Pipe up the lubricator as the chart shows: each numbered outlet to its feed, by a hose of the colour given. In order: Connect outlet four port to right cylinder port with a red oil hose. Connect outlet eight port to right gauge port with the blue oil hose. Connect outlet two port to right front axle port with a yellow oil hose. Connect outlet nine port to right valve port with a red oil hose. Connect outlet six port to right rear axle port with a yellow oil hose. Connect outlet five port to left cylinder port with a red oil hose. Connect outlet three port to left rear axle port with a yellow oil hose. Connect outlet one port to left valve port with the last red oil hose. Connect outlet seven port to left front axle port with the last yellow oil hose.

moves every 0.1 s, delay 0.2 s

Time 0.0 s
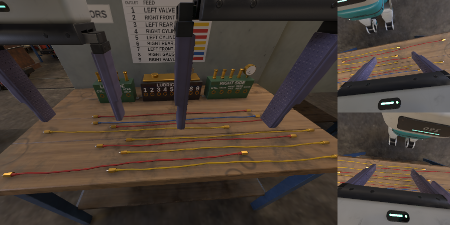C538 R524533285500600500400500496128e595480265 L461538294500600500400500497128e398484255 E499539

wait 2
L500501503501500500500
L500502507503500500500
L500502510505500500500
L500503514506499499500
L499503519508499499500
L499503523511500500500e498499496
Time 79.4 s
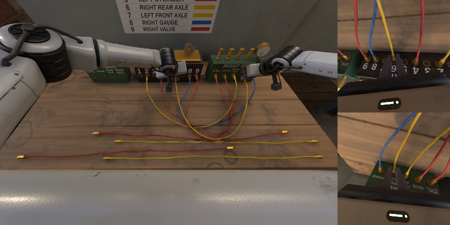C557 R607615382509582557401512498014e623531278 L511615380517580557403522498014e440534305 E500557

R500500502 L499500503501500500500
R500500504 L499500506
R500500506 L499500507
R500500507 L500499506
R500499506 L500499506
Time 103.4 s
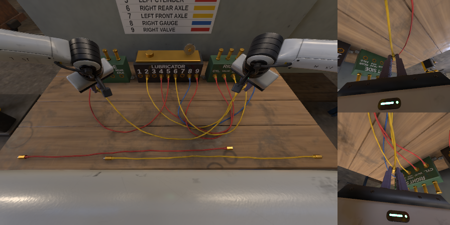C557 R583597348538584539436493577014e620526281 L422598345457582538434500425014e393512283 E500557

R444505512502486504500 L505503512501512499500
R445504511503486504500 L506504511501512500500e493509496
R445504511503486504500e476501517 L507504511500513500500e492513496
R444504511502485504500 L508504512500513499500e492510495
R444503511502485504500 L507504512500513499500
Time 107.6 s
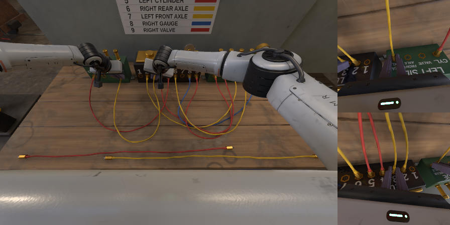C557 R481616384474579556405469500014e558544306 L434616384500583556400502498014e396529290 E500557

R501501498 L500500497
R501501498
hold
hold
R501501498500501500510 L500501497500500500510
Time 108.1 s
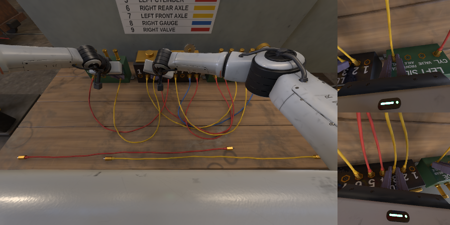C557 R481616383474578557405469500014e559544305 L434615383500582557400502498014e395529288 E500557

hold
hold
L500500497499500500500
hold
hold
hold
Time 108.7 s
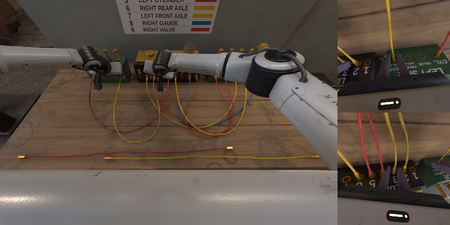C557 R481616383475578558405469500024e559544305 L434616382500582558400502498024e394529288 E500557

hold
R503489493 L500490492
R507479484 L498479484
R514472477 L493470476
R519471472 L486470470500499500500
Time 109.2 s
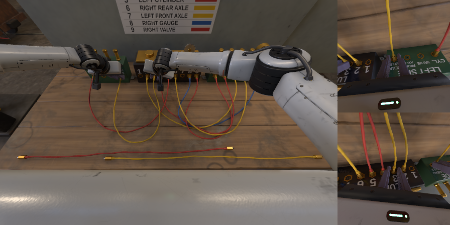C557 R482613381475578558405469501024e561543305 L434613380500582557400502498024e393528287 E500557

R526477469498505499500 L476477466499495500500
R531486467497511498500 L469486464499489500500e476493469
R532495467497514497500 L467494464499485500500e481498473
R532500469497516497500 L469500465499483500500e484501476
R531502470497517497500 L469502466499482501500
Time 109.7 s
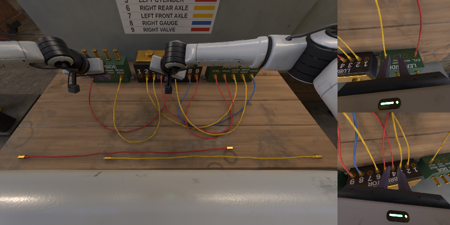C557 R497600363484579559405471514024e579532305 L421600361492582557401502484024e378521269 E500557

R530502470496517496500 L469502466499482501500
R531502469496518496500 L469501466499482500500
R531501469497518497500 L469502466499482500500
R531502469497517497500 L470502466500482501500
R531502468496518496500 L470501465500482501500
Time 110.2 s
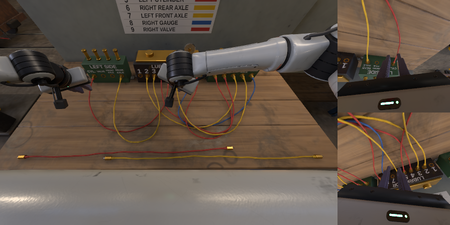C557 R512601348505582557412476541024e582531304 L406600344476582551411502455024e372523259 E500557

R530502468496518496500 L470501465499482500500
R529502468497517497500 L470501466499482500500
R530502467497517497500e502494499 L470501466499482501500
R531501467496518496500e500485499 L470501465499482501500e494509475
R530501468497518496500e499480499 L471502465499483500500
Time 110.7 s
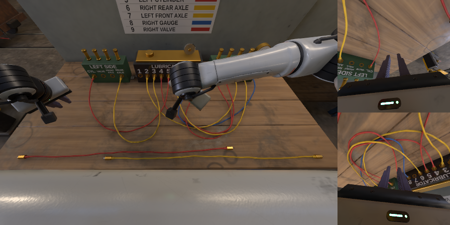C557 R530602329527584546431484570024e585530303 L388601322458582539433501426024e366529242 E500557

R530501467497518497500e500477497 L471502465499483500500
R530500467496518497500e500477497 L472500465500482501500
R530501467496518497500e501480496 L472501464500482501500
R529501467497517497500e503482495 L471501464499482501500
R528501466497517497500e504485495 L471501465499482501500
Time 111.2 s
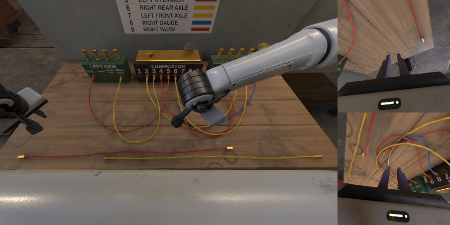C557 R545602314543584532454491588024e586521302 L374602305449582525458501409024e365535229 E500557

R528500467496517497500e508491495 L472501465499482501500
R528501467496517497500 L472502464499482500500
R526505469497516497500 L474505466500483500500
R523510472497514497500 L477510470500486501500e504500481
R516517480498511498500 L484518479499490501500e501494491
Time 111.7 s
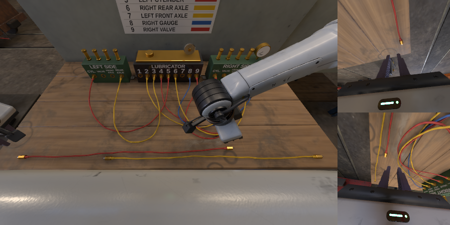C557 R561603296554583511484497599024e590514299 L359602285444583505491500400024e367540214 E500557

R510524488499506499500 L491525488499494500500
R505526496499503499500 L496526495500497500500
R501524499 L499523499
R499514500 L500513500
hold
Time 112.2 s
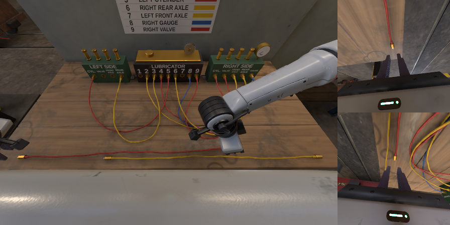C557 R567615288558582501498500600024e593524300 L352615277443582497505500400024e367538210 E500557

R500500500
L500500500
R500501500 L500502501
R497509500501498500500 L502510500500499501500e498495511
R495517500501496501500 L503517500500498501500e496491517
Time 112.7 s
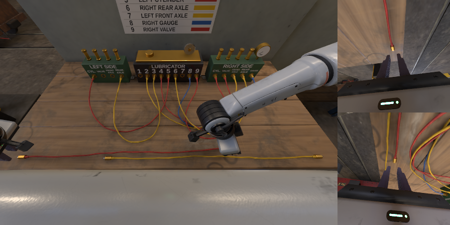C557 R567616288558582501498500600024e593525300 L352616277443582497504500400024e367538211 E500557

R496519500 L502519501500498500500
R499517500 L501517500
R500515500500500500500 L500514500
R500513499 L500512500
L501508500
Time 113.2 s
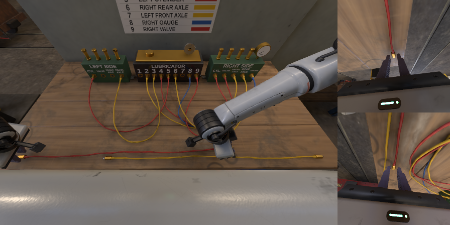C557 R566624288557582504494500600024e590530301 L353624277443582496507500400024e366535217 E500557

R500502500
hold
hold
R500500500500500500476 L500500500500500500476
hold
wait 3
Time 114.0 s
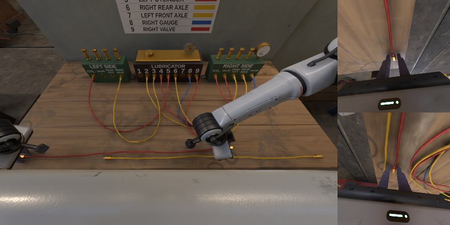C557 R566627288557582504494499600024e589532302 L353627277443582496507500400024e365535219 E500557

hold
hold
hold
R498486500 L502486500
R495471501500499500500 L504472501500501500500
R492460504500496500500e499472498 L506461504500505500500
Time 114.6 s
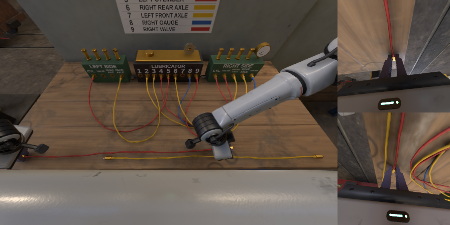C557 R566626288557582503494500600014e589532302 L353626277443582496507500400014e365535219 E500557

R491456511500492499500e497467498 L506456512500509500500e502498486
R488465525500490499500 L502465528500510500500e499496507
R487477539499490500500 L498477544499510500500e496497527
R487485546499491500500 L496485554499511501500
R487487548500491500500 L496487555500511501500
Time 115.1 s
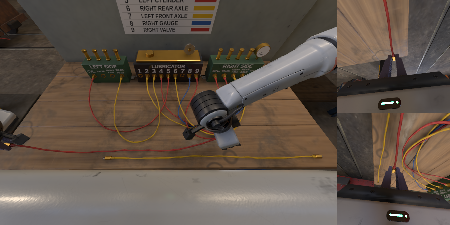C557 R560606298556582511480500598014e589517300 L355606289443582504492500400014e366535218 E500557

R487488548501490500500 L495487554501510500500
R486487548501490500500 L496487554501511500500
R484488547502489501500 L498488554501512500500
R481490546502489501500 L502490554501513500500
R475493543502487502500 L509492549501515501500
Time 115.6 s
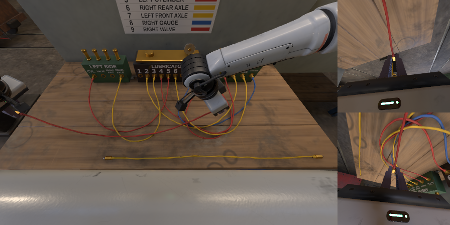C557 R552599324553582521463500593014e584513301 L353599318445582516472499404014e366532238 E500557

R469496539503485504500 L515495543500517501500e506495523
R463499533504484506500 L519498535500518501500e505496516
R458501528504483506500 L522500528500517501500e504496511
R456504523505483507500 L525503522500517501500
R455505518505483508500 L526503519500517500500
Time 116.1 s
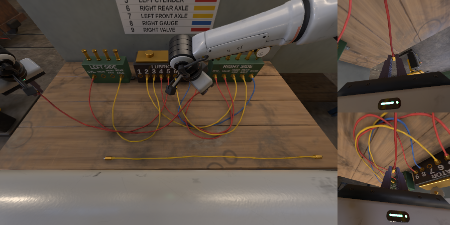C557 R536597343541584536442494581014e578513302 L360597339450581530446498416014e368531249 E500557

R454506515505483508500 L528504517500517500500
R454507515504483508500e488506503 L530505515500517501500
R454507514504483508500e489504502 L530506514499517501500
R454506514505483508500e492507502 L531506515499517501500
R453506513505483508500 L531506515499517500500
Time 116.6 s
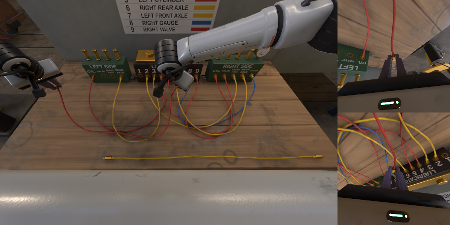C557 R511600353516584552421479558014e570516304 L375599349461581544422496437014e369531253 E500557

R453505513504484508500 L531505514500518500500
R453505513504484508500 L530505514500518501500
R454505513505483508500 L530506514499517501500
R454506512505483508500 L531506514499517501500
R455506512504483508500 L530506514500517501500
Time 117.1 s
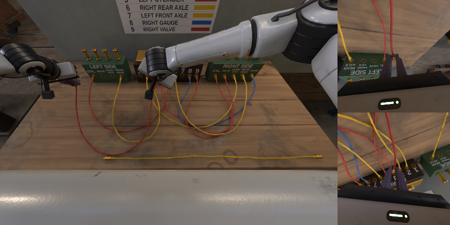C557 R486602360487580559412464529014e564522305 L392602358476581553406494466014e371531257 E500557

R457508513504484508500 L528508515500516500500
R462511515504486507500 L525511516499514500500
R474517518503491505500 L517516518499510500500
R487521519501495503500 L510521520500506500500
R495520519 L504520520e511504517
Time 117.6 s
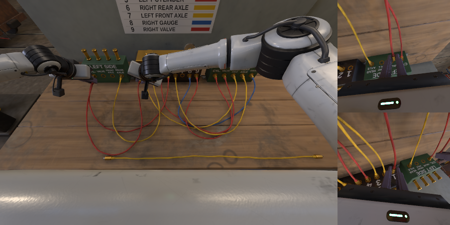C557 R463607368460572557413451500014e557531306 L407607366491582557400493495014e375532265 E500557

R499516518 L501515518
R500509516 L500507517
R501503515 L500503515
R500501509 L500500509
R500500503
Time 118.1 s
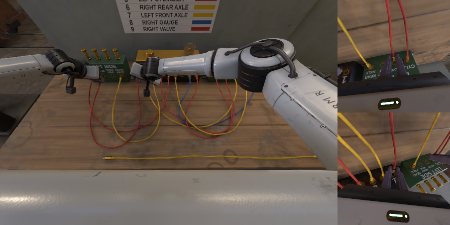C557 R461615378458571556414450498014e550540305 L408615377493582557400493498014e382534275 E500557

L500499500
hold
R501500501
R501500503500501500500 L500499503500498500500
R501500505 L499499505500497501500
R500501506500501500500 L499499506
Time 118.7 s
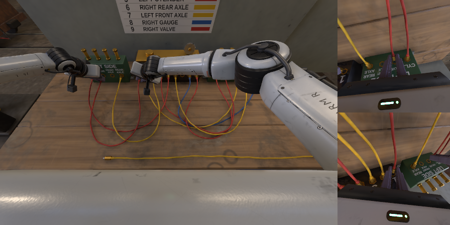C557 R461615379458571557414450498014e549540304 L408615378493582557400493498014e382534276 E500557

R500500507 L499499507500499500500
R501500507 L500499507
R501499509 L500499508
R501499511 L499498510
R501499513 L499498511
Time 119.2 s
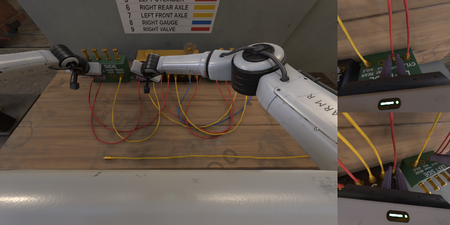C557 R461615382458571556413450499014e547541304 L408615381491582556400493495014e384535279 E500557

R502499514 L499497513
R502498516 L499497514
R502498516 L499497514
hold
hold
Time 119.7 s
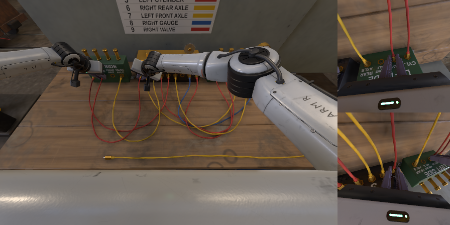C557 R461615384458572555413450500014e545543304 L408615383491583555400492495015e386535281 E500557

R501499508 L499498507
R501499505 L499498504
R501500501 L499499500
R501501498501501500500 L499500498
L499500498
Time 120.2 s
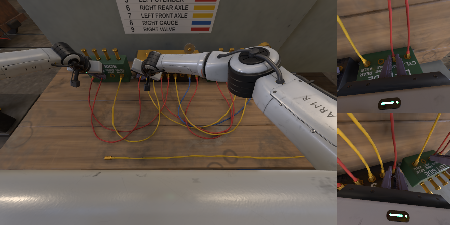C557 R461615383458571556413450499014e547542304 L408615383491582556400492495014e385535280 E500557

R501501498
hold
hold
R501501498499500500510 L499500497500500500510
hold
hold
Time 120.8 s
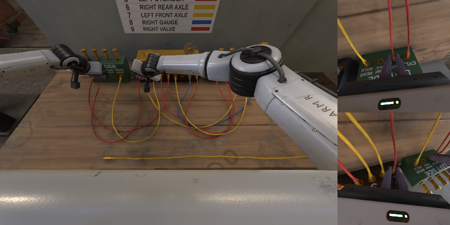C557 R461615383458571557414450499014e547542304 L408615382491581557400492495014e385535279 E500557

hold
R500500498
L500500500
hold
hold
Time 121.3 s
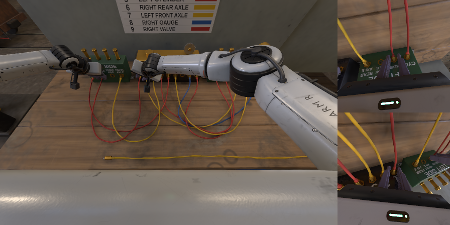C557 R461615383458571557414450499024e547542304 L408615382491581557400492495024e384535279 E500557

hold
R505490493 L501489492
R512481485e523474506 L502478484
R524475479 L505472479
R532476475 L507474476
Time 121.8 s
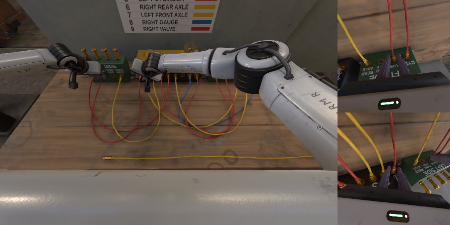C557 R463611380458571557414449499024e552537305 L408610378491581557400492495024e382533276 E500557

R540481476499502499500 L508479474499497500500
R544486477499503499500 L509485473500495500500
R547491477498506498500 L508492475500493500500
R549496476497509497500 L507496478500492500500
R549500476496511497500 L507499479500490499500
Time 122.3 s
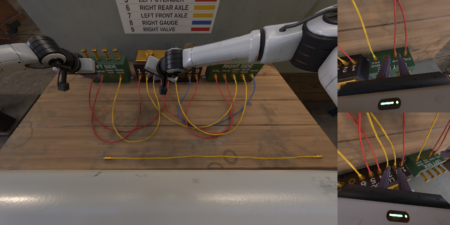C557 R485602367462572558413451505024e576525305 L413600365487581557401492489024e376530268 E500557

R550502477496513496500 L507500477500489499500
R551501477496513496500 L507501475500489500500
R551502476496513496500e527491488 L507501475500488500500e502497504
R551502476496513496500e525491487 L507501476500488499500
R551502476496513496500e525494486 L507501476500488499500
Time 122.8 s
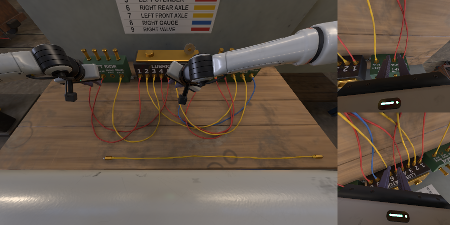C557 R510601355478577560414456525024e591522300 L416600353478581554405493471024e376530267 E500557

R550502476496513496500e525495485 L508501475500488500500
R551501476496513496500e525495483 L508501475500488500500
R551502475496513496500e526496481 L508501474500488500500
R551501475496513496500e524497480 L508501474500488500500
R551501475496513496500 L507501475500488499500
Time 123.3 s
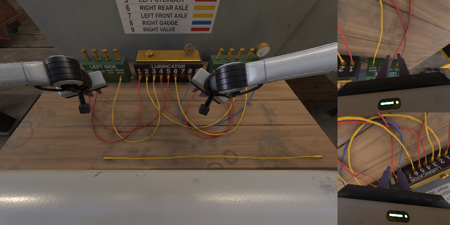C557 R537602343497581558420463547024e606518292 L420600339467581549414495450024e378530271 E500557

R551501475496513496500 L507501475500488499500
R551502474496513496500 L508501474500488500500
R550502474496513496500 L508501475500488500500
R550501474496513496500 L508501475500488499500
R550500474496513496500 L508501474500488499500
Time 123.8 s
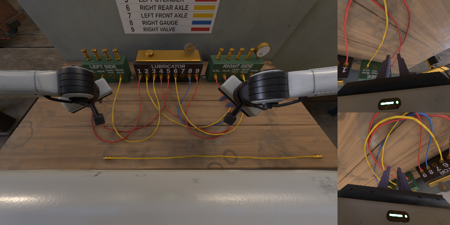C557 R565602329515585551431472567024e621518278 L425601325457581541427496431024e382531276 E500557

R550501474496513496500e522513464 L508501474499488500500e515491515
R550501475496513496500e520516462 L508501475500488500500e517484516
R549501475496513496500e518518459 L508500475500488500500e518487516
R549500474496513496500 L508501473500488500500e516492514
R549499474497512495500 L508501473500488499500e518490513
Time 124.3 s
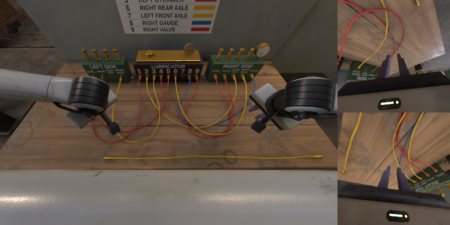C557 R595603314533586538450482585024e637527253 L430601310449581530447498415024e391528286 E500557

R549500474497512495500 L508501474500488499500e518489512
R549500473496513496500 L509501475500488499500e520489512
R549500473496513496500 L509501474500488500500e519491512
R548499474497513496500 L508500474500488500500e518490510
R547500474497513496500 L508501474500488499500e518489508
